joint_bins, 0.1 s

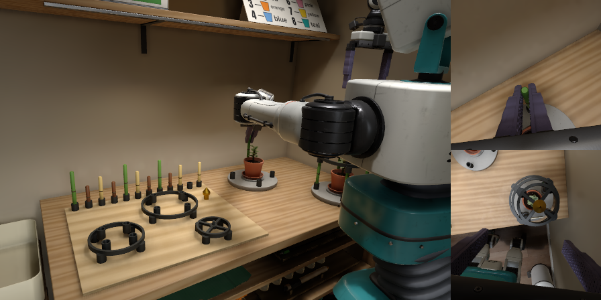R joints 140 26 -109 76 132 -106 48, 440 -160 431, 0 0 -100, 0 -100 0, 128. L joints 88 10 -88 44 -114 55 35, 782 101 163, 64 -7 -77, -12 -99 0, 11. Torso joints 393. Base. Camera -413 571 483, 92 -28 -28, -28 -96 5

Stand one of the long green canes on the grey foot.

128 128 128 128 128 128 128 255 127 128 128 128 128 127 128 1 128 128 128 128
